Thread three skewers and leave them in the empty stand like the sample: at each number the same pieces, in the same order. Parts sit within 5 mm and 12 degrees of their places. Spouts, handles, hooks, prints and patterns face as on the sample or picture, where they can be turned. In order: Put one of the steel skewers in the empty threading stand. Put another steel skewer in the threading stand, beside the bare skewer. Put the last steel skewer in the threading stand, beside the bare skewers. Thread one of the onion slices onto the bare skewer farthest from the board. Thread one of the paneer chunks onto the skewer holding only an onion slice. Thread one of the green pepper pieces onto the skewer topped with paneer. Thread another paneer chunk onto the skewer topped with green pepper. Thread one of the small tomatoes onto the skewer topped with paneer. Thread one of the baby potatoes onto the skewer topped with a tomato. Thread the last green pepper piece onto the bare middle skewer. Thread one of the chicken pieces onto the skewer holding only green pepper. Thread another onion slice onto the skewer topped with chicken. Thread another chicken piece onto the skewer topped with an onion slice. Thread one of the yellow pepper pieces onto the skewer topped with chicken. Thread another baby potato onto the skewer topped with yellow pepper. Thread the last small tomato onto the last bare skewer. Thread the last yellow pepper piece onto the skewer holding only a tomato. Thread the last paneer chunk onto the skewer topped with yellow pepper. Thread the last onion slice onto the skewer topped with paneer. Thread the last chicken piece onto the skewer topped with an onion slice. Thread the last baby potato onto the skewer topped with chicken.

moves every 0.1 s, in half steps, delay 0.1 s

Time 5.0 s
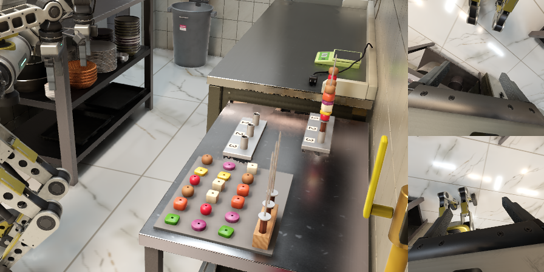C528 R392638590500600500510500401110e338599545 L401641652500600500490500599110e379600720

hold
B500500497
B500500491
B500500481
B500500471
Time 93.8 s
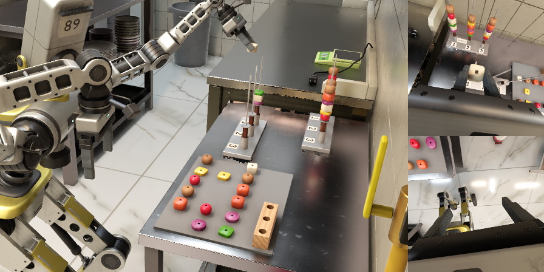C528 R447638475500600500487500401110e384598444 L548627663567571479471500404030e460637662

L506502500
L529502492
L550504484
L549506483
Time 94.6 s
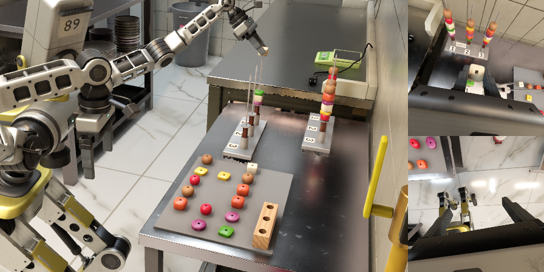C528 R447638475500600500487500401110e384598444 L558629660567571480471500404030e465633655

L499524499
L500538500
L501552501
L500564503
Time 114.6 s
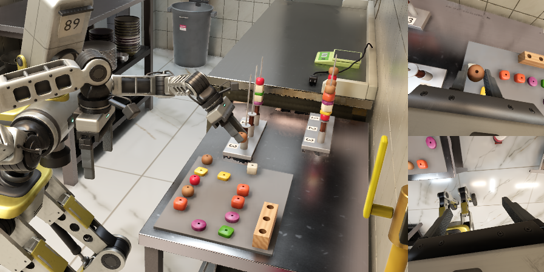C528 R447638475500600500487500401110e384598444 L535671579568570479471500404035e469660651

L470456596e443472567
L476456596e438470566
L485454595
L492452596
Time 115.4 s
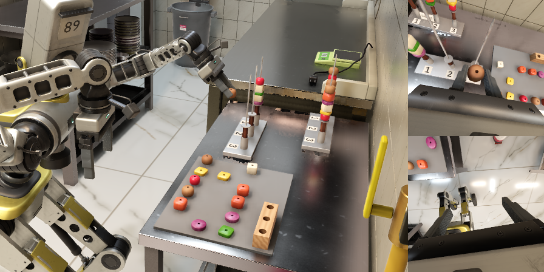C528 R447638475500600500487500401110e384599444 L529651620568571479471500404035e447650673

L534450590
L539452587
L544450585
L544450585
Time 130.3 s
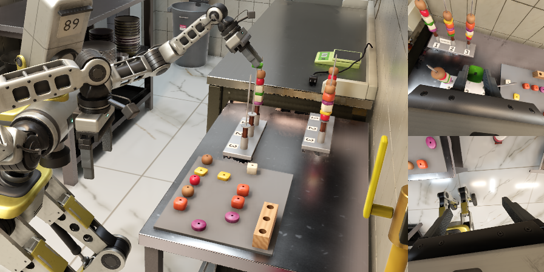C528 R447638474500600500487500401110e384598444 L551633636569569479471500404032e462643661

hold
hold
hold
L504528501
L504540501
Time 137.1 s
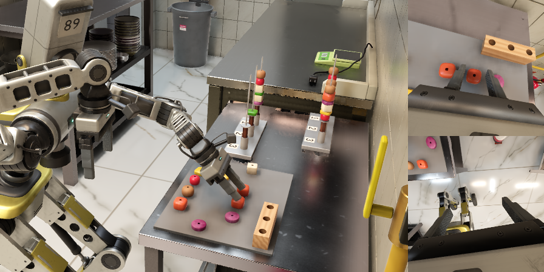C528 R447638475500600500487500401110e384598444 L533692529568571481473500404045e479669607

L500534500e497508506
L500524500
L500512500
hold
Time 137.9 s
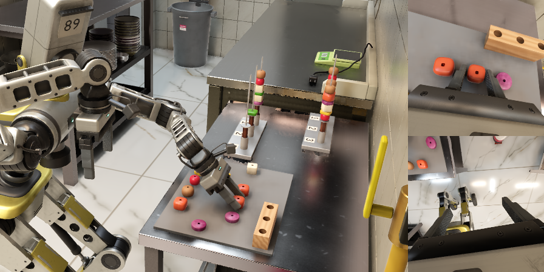C528 R447638475500600500487500401110e384598444 L533699529568571481474500404042e479671608

hold
L500500500500500500497
hold
L500500500500500500497
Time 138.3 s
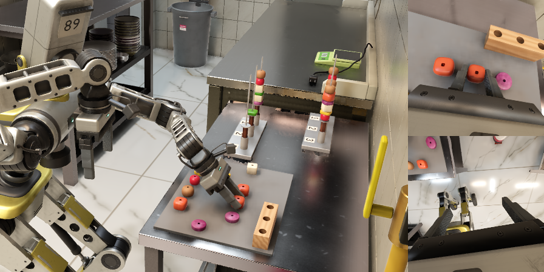C528 R447638475500600500487500401110e384598444 L533699529568571481474500404037e479671608

hold
L500496500500500500497
L500472500
L499444501
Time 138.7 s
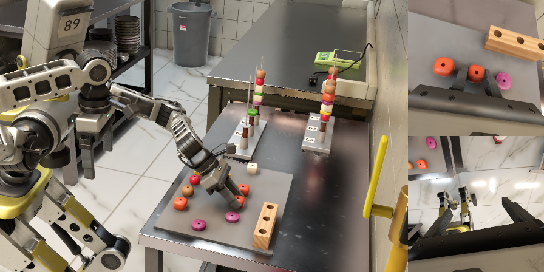C528 R447638475500600500487500401110e384598444 L533698529568571482474500404034e479671608

L498422514
L495410531
L493414557
L491426577
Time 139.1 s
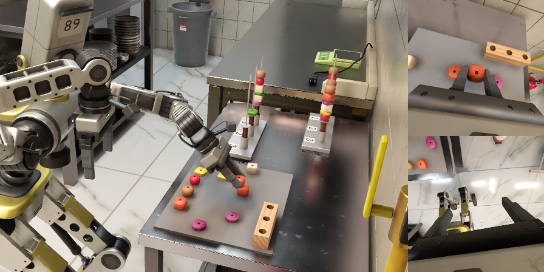C528 R447638475500600500487500401110e384598444 L532681533568571481473500404034e481664610

L490442592
L490450598
L488454601500502500500
L488454601
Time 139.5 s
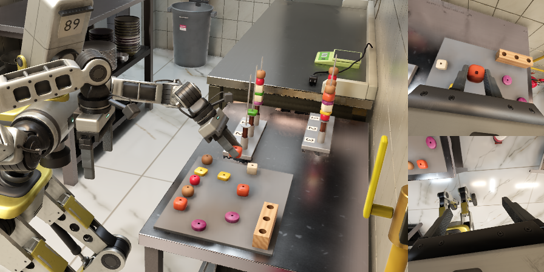C528 R447638475500600500487500401110e384598444 L530669553568571481473500404034e480659626

L488454601
L489454599
L490454601
L489454602
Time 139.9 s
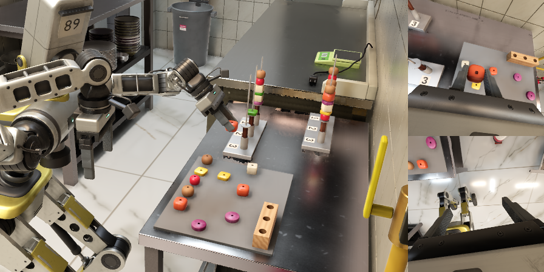C528 R447638475500600500487500401110e384598444 L528659574568570480472500404034e474656644

L488454601
L490454601
L497454599500502500500
L503454599
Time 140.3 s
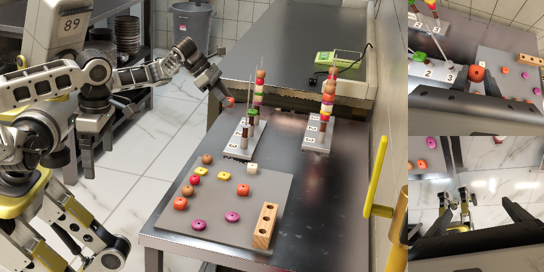C528 R447638475500600500487500401110e384598444 L526649596568570480472500404034e464653658

L512452599
L520450598
L528450595
L535452591
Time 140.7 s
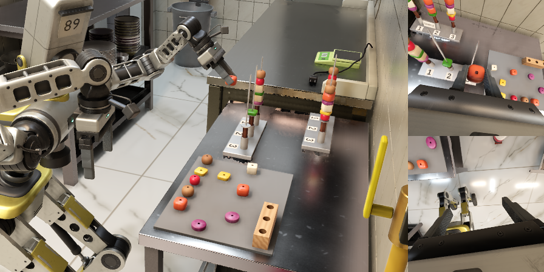C528 R447638475500600500487500401110e384598444 L529639617568570479471500404034e456649667

L542452586
L545456578
L540466562501500501500
L531476546
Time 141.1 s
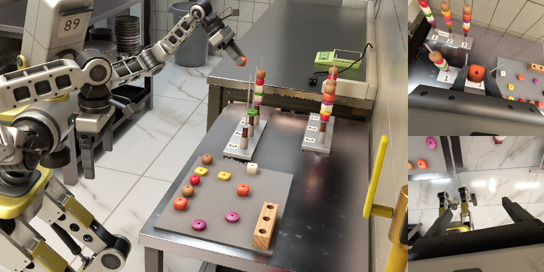C528 R447638475500600500487500401110e384598444 L538629635568571479471499404034e456645666

L518488522
hold
L500500500
hold
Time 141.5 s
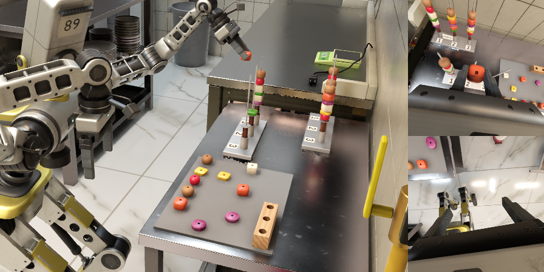C528 R447638475500600500487500401110e384598444 L541627639567571479471500404034e459642664

L506500500500500500494
L529500492
L553502484
L550508484501500499504
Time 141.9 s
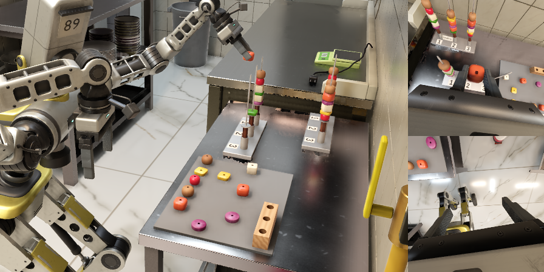C528 R447638475500600500487500401110e384598444 L545627638567571479471500404033e460641663

L532508489
L514510497
L504514498
L500518500
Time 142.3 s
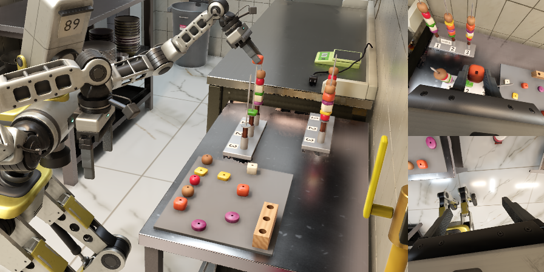C528 R447638475500600500487500401110e384598444 L551629636568571480471501404033e464641658

L500522500
L501528501
L501540501
L503540503499500504500
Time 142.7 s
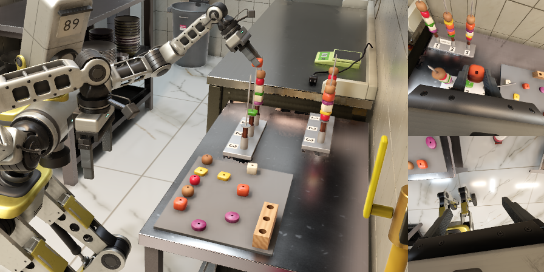C528 R447638474500600500487500401110e384598444 L551631636570569479471501404033e463643660

hold
hold
hold
L509546503
L511558505
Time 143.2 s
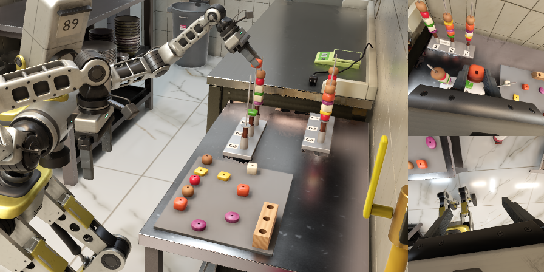C528 R447638474500600500487500401110e384598444 L551632636571567478471500404033e462645661

L510556504
L507548504
hold
hold
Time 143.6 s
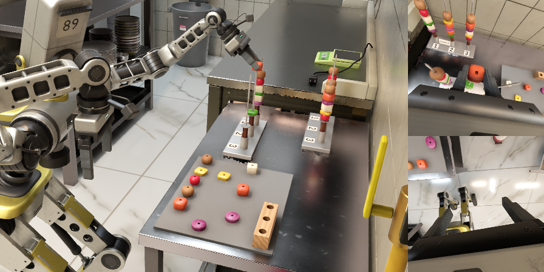C528 R447638474500600500487500401110e384598444 L551635636571567478471500404033e461646662

L506558503
L507576501
L506592503
L506598503
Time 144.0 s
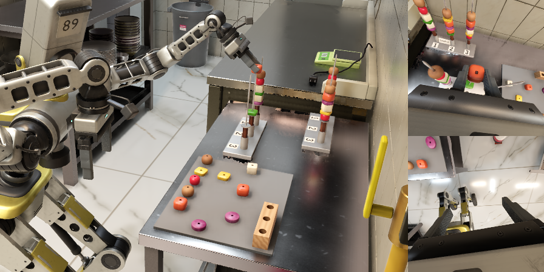C528 R447638474500600500487500401110e384598444 L551638636571567478471500404033e460648663

L506602503
L506604503
L506604503
L504604501
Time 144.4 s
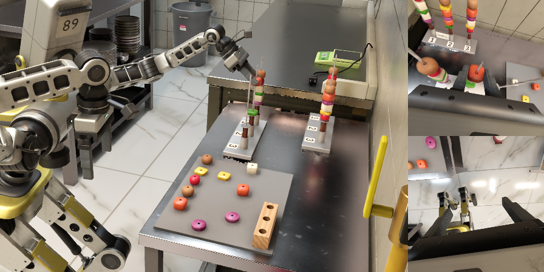C528 R447638474500600500487500401110e384598444 L551650636571567478471500404033e456653667

L504604501
L504604501
L503606503
L501604501
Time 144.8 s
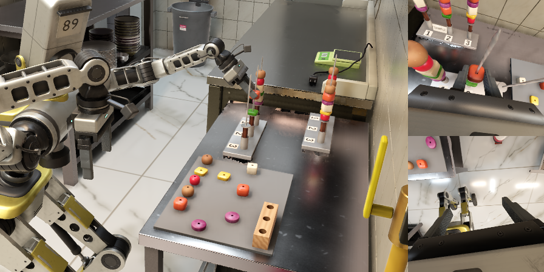C528 R447638474500600500487500401110e384598444 L552662636571567478471500404033e452658669

L503594503
L503580503
L503564503
hold
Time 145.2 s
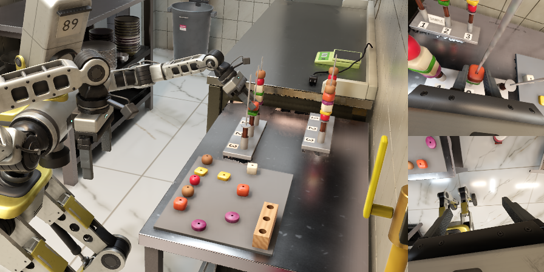C528 R447638474500600500487500401110e384598444 L552672636571567478471500404032e449661670

hold
L501526501
L497506500503500511516
L499502499
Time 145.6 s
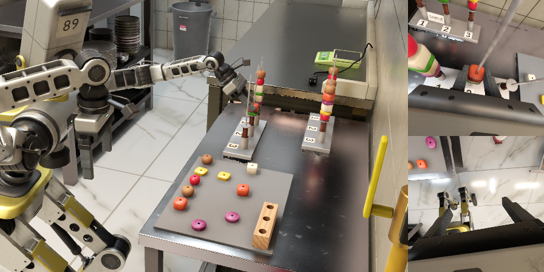C528 R447638474500600500487500401110e384598444 L551673636570569479471500404032e449661670

hold
hold
L494500503
L471500508
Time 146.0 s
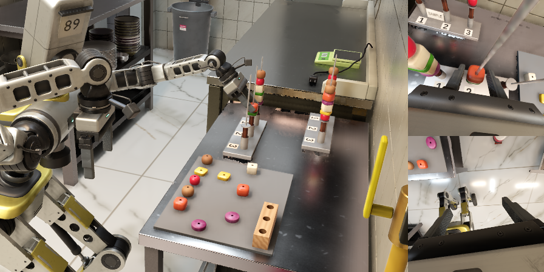C528 R447638475500600500487500401110e384598444 L551673636567571479471500404048e451660669

L444500513
L418502508
L408506490500500500500
L419510452
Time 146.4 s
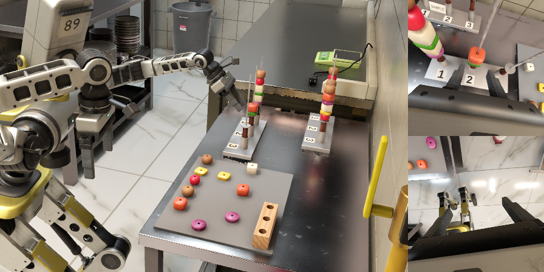C528 R447638475500600500487500401110e384598444 L538673638568571479471500404048e441657676

L439514416
L461516395
L475514389
L485514387e568536463
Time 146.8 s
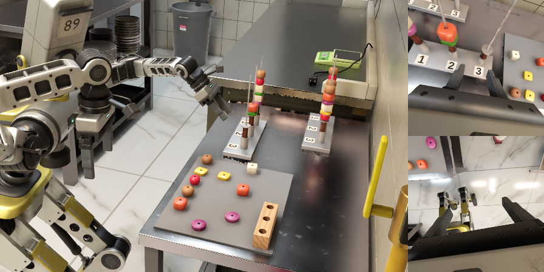C528 R447638475500600500487500401110e384598444 L526676620568571479471500404048e436656678

L491516387
L498514388
L502514387
L505514387
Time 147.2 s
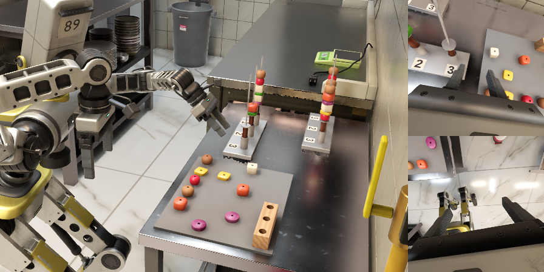C528 R447638475500600500487500401110e384599444 L524678599568571479471500404048e451664668

L508514387
L506514388
L506512388
L505512387
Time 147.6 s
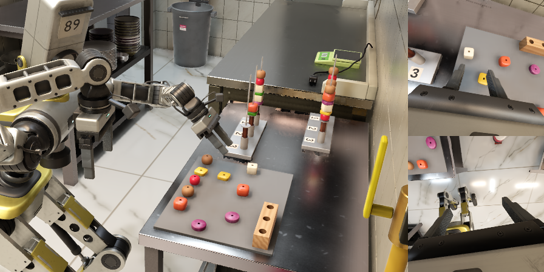C528 R447638475500600500487500401110e384599444 L526682572567571479471500404048e467670649

L505514387
L506514388
L506514388
L505512387
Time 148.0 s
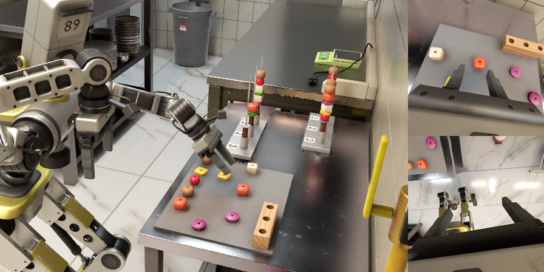C528 R447638475500600500487500401110e384599444 L527684548567571480471500404048e476672627

L506512388e514486401
L507512391e511468409
L505512398e506464415
L503510415e501470426
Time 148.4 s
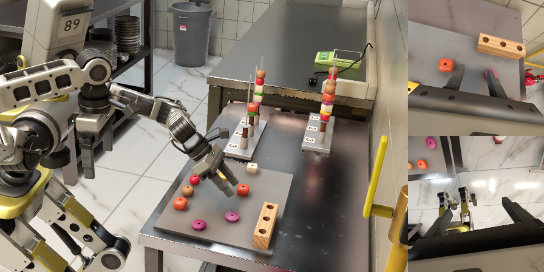C528 R447638475500600500487500401110e384598444 L528687527568571480471500404048e479669606

L504508438e498474446
L503504467e499482475
hold
hold
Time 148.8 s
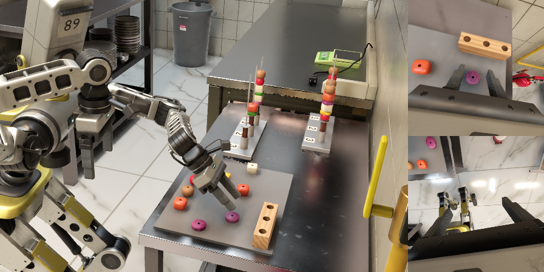C528 R447638475500600500487500401110e384598444 L528688513568571480471500404048e479663594

hold
L500518500
L500534500
L500544500e499510504
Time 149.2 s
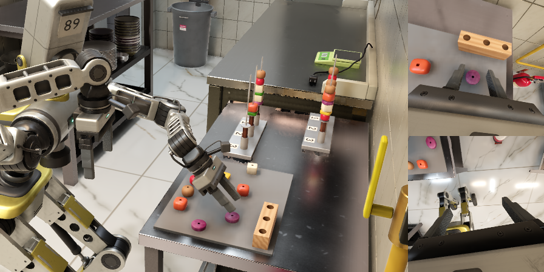C528 R447638475500600500487500401110e384598444 L528691513568571479471500404048e479664594

L500544500e502500507
L501534501e502500504
L499524501
L499512501
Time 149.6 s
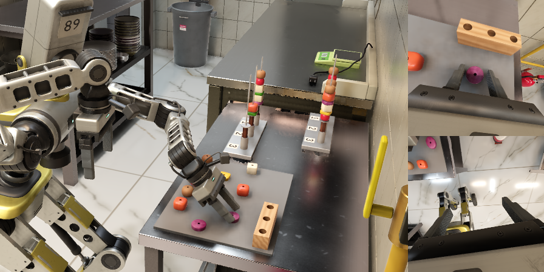C528 R447638475500600500487500401110e384599444 L528698513568571479471500404048e479665595

L500504500
hold
L499500499500500500497
hold
hold
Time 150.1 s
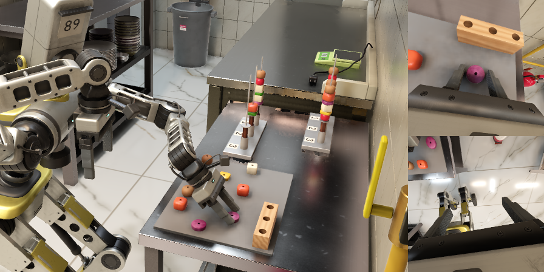C528 R447638475500600500487500401110e384598444 L528700513568571479471500404048e479666595

L500500500500500500497
hold
L500500500500500500497
hold
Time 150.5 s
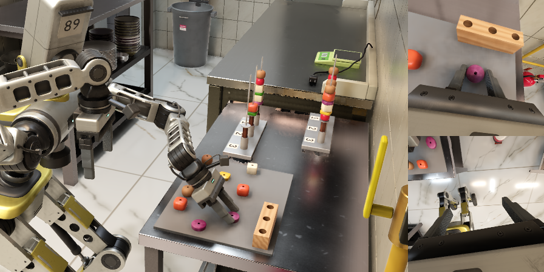C528 R447638475500600500487500401110e384598444 L528700513568571479471500404042e479666595

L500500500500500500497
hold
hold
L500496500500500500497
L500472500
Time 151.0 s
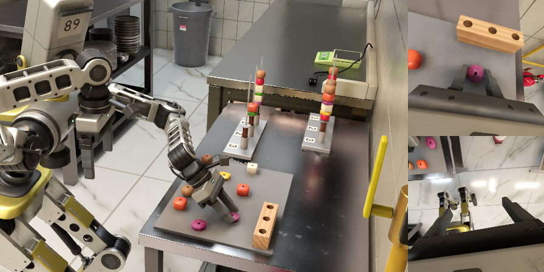C528 R447638475500600500487500401110e384598444 L528700513568571479471500404038e479666595

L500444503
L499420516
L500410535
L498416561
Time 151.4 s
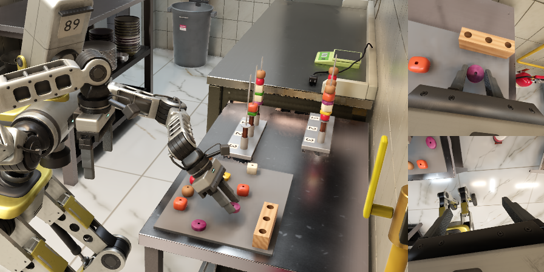C528 R447638474500600500487500401110e384599444 L528689514568571479471500404037e480661596

L497432582
L494446596
L495454602
L495458605
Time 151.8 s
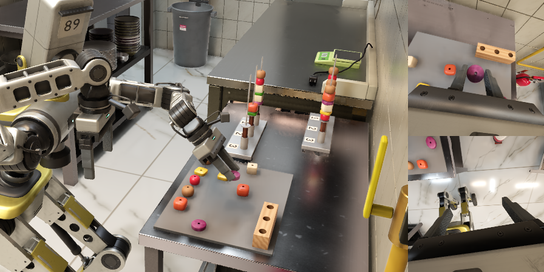C528 R447638475500600500487500401110e384599444 L527674530568571479471500404037e482655611

L496458606
L496460606
L495460605
L495458605
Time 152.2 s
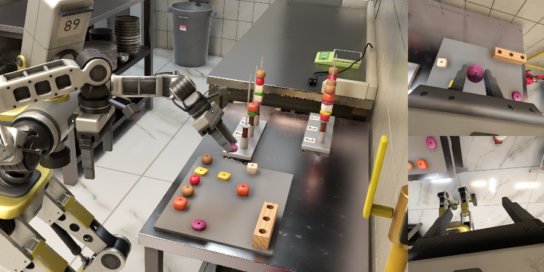C528 R447638475500600500487500401110e384599444 L526665553568571479471500404037e479652630

L495458605
L495458605
L495458605
L495458605
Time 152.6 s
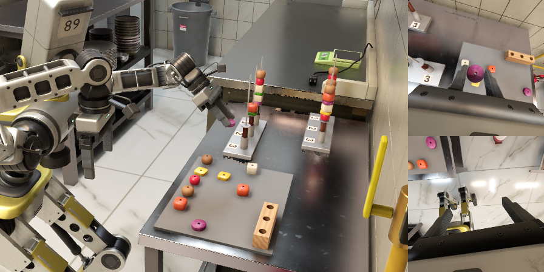C528 R447638475500600500487500401110e384599444 L525656575568571479471500404037e472650648

L496460603
L502458603
L507456603
L514456601
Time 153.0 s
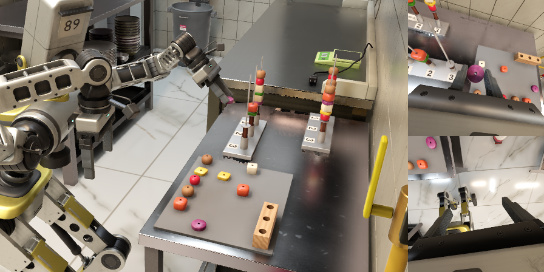C528 R447638475500600500487500401110e384599444 L525647597568571479471500404037e461648662

L523456601
L531456598
L537456595e486480509
L544458591
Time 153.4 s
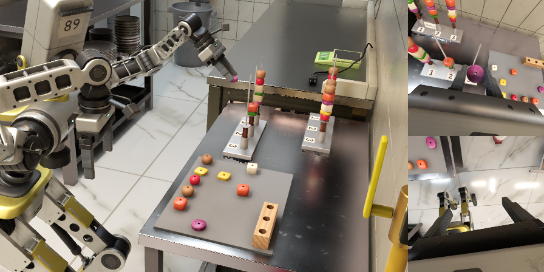C528 R447638475500600500487500401110e384599444 L530637619567571479470500404037e454646668

L546460582
L542468564
L533478547
L518488525
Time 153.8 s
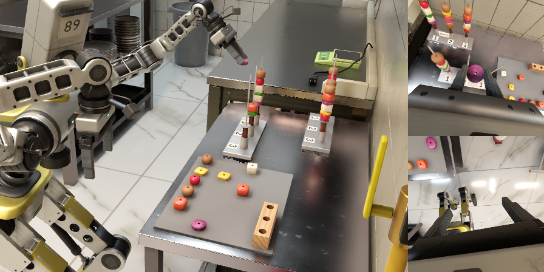C528 R447638475500600500487500401110e384599444 L539629636567571479470499404037e455641667

hold
L501500499
hold
hold
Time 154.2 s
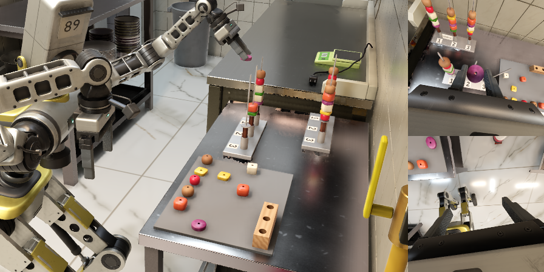C528 R447638475500600500487500401110e384599444 L541627639568571479471500404037e456640666

hold
L528502491500500500497
L553504484500500500497
L552506483500500500497
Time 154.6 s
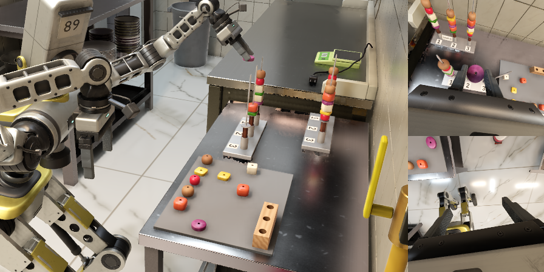C528 R447638475500600500487500401110e384599444 L545628638567571479471500404037e457640665

L531506491501498499497
L513510498501498499497
L506516500500500500497
L501518501500500500497
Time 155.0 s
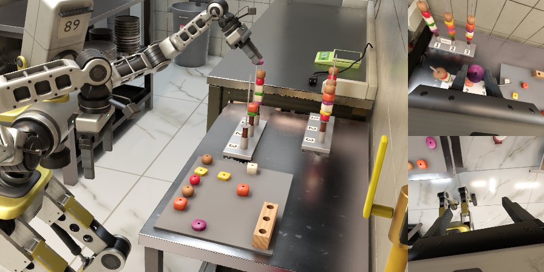C528 R447638475500600500487500401110e384599444 L551630636568571480471500404036e462639660

L500520500500500500497
L500526500500500500497
L500532500499500501497
L501530501500500503497
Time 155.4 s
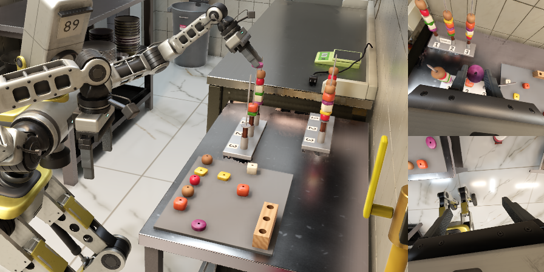C528 R447638474500600500487500401110e384599444 L551632636569570480471500404036e461641662

L503522503500500503497
L503516500502500504497
L501514501502500504497
L503516500500500503497
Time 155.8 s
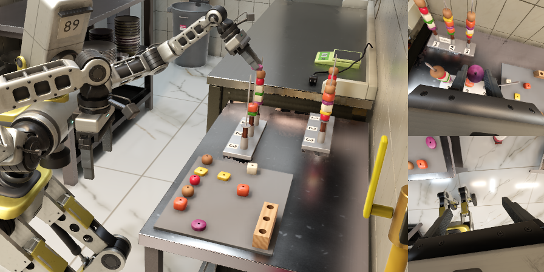C528 R447638474500600500487500401110e384599444 L551634636569570479471500404036e460642663

L503532503500500503497
L503552503502500504497
L503568503
L503574500500500506497
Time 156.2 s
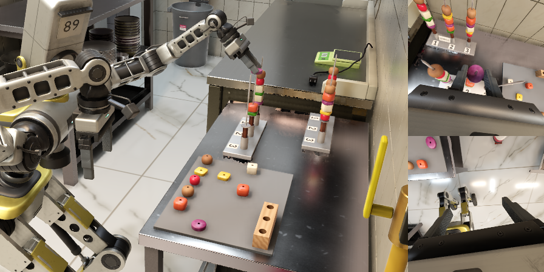C528 R447638474500600500487500401110e384599444 L551639636569569479471501404036e459644664

L503578500500500506497
L501578501502500504497
L501580501
L501580501
